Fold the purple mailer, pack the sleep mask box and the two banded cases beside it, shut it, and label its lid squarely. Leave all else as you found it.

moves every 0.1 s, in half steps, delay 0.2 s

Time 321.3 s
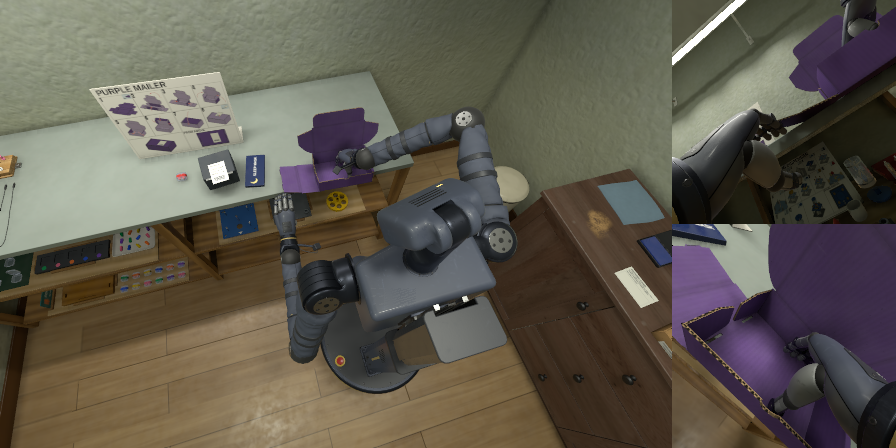C564 R515749433499600502455498589091t515494625i521600625m503600626r488600622l472600605e596658407 L461759401487543589506590458063t515492624i521416625m504411625r487410621l472408608e481757270

L509452505474504497500t500498500m500505500r500505500l500504500
Rt500499499 L508454503474508497500t500499500i500502500m500500499r500504500l500504500
Rm500499500 L510458502474510497500t501484498i500509499m500503499
Rt499498500 L512460503472512498500t500499500i501500500m500501500l500500499
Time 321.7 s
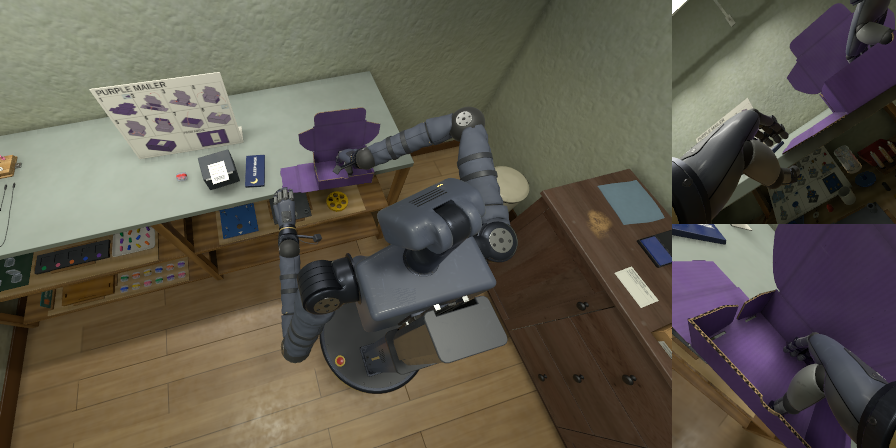C564 R515749433499600501455499589090t515495624i521600625m504601625r488600622l472600605e596658407 L463750401490559580507581441046t515484624i521424625m504423625r487421622l473417609e475756270

Rm500499501 L514460507471512499500t500502500i500497500l500501500
L512462507473514499500
Rt500498499 L511466510476522500500
L505472511480528501500
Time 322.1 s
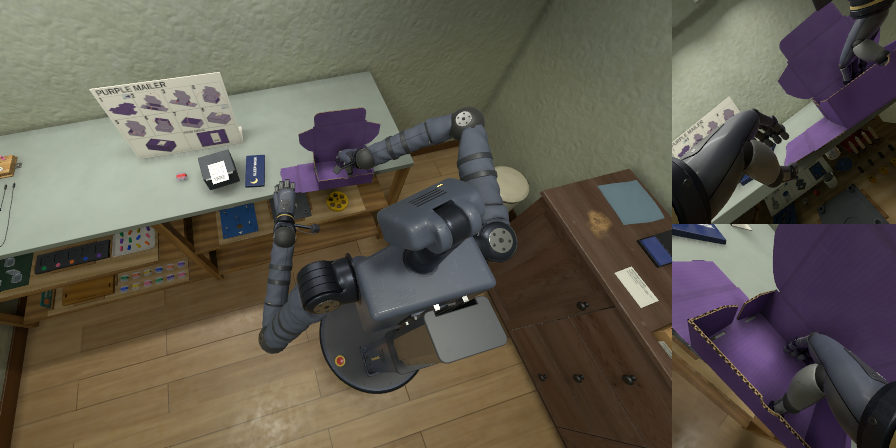C564 R515749433499600501455498589091t515494625i521600625m504600625r488600622l472600605e596658407 L466741402498575567503567425042t515481624i521425625m504424625r487423622l473420609e458751277

L502480510485524501500
L502486508489520501500
Rt500498500 L504488509492520502500
L502488510492520502500
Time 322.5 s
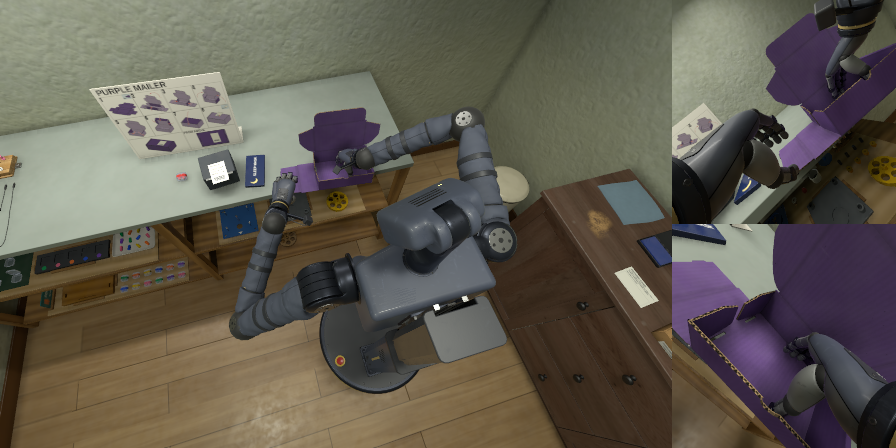C564 R515749433499600502455498589091t515494624i521600625m504600625r488600622l472600605e596658407 L468736403508583555488556418044t515482624i521424625m504423625r487423622l473421610e438739285

Rm500501500 L502488510490518502500
L502488510490518502500
L504490509492518502500
Rt500497500 L506490513492520502500e486478531
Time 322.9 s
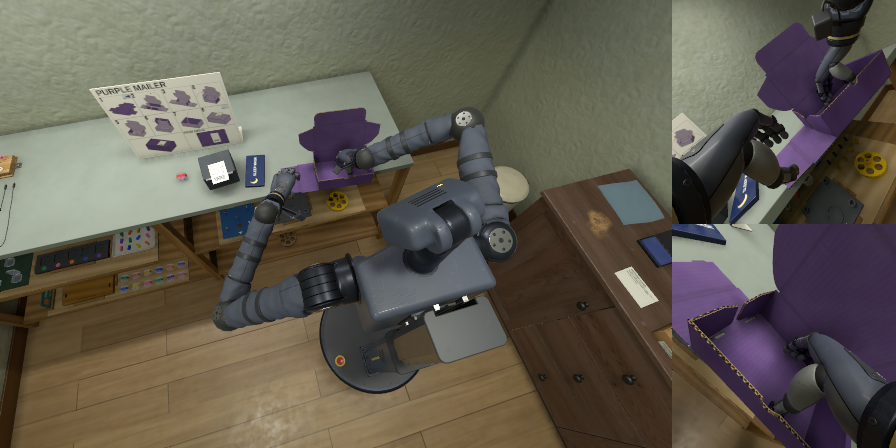C564 R515749433499600502455498589091t515494624i521600625m504600625r488600622l472600605e596658407 L468734405513587548476549417044t515482624i521424625m504423625r487423622l473421610e429728290

L509490518492528502500e488482541
L510488522495534503500
L511490523496534502500
L511490523498534501500
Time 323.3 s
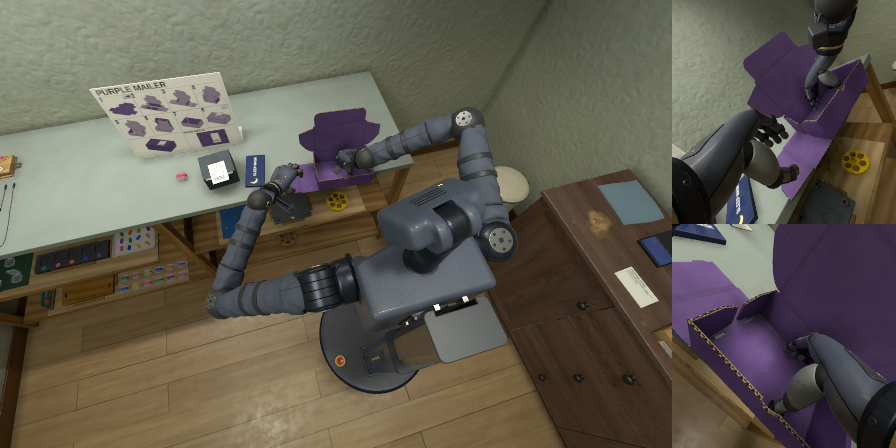C564 R515749433499600501455498589091t515493625i521600625m504600625r488600622l472600605e596658407 L470732408520590539459544420044t515482624i521424625m504423625r487423622l473421610e425722298

Rm501501500 L511492523500534500500
L514494524500534500500
L514498524500534500500
L511498523500534500500
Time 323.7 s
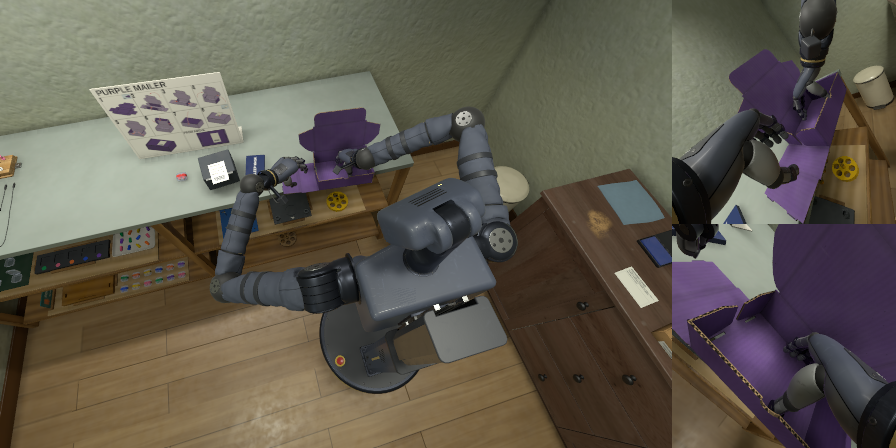C564 R515749433499600502455498589091t515493625i521600625m504600625r488600622l472600605e596658407 L473730413528591532440543432044t515482624i521424625m504423625r487423622l473421610e425723309

Rm500501500 L510500522501534497500
L511502523501536497500
L511502523501536497500
L511502523502534499500
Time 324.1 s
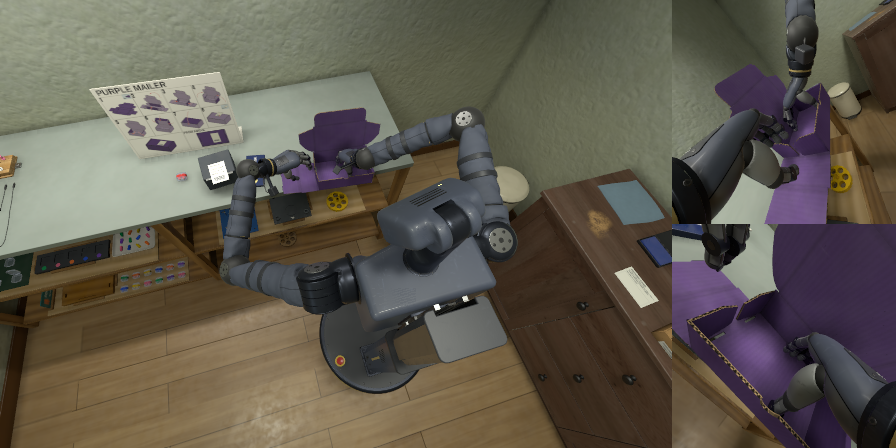C564 R515749433499600501455498589092t515493625i521600625m504600625r488600622l472600605e596658407 L476730418537590523425544451044t515482624i521424625m504423625r487423622l473421610e430724322

L511504523502534499500
L509502520501530497500
Rm499501501 L507502510
Rt501498499 L504500503500504500500
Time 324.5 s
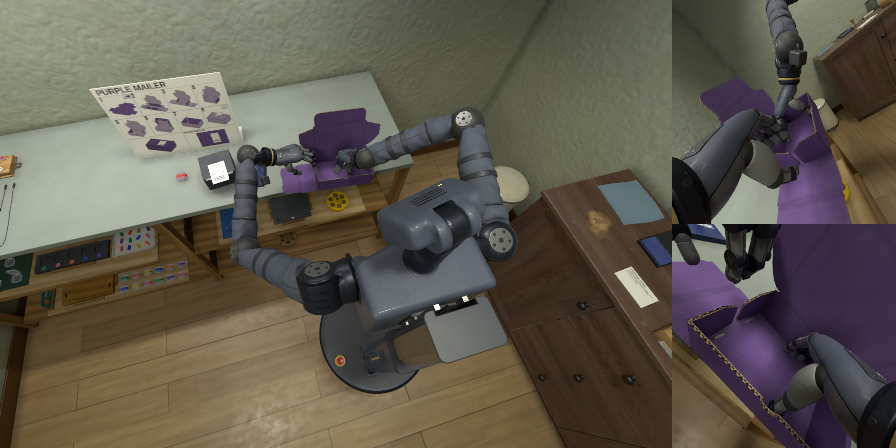C564 R515749433499600501455498589092t515493625i521600625m504600625r488600622l472600605e596658407 L478730422543589514415545473044t515482624i521424625m504423625r487423622l473421610e436723337

hold
Rt501498499
R500500500t501493498i500505499m500506500r500505500l500504498 L498502496500494500500t500508500i500493500m500493500r500493500l500493500
R500492500t501492498m500507499e507500501 L493506486502480499500t500516500i500485500m500485500r500484500l499485498
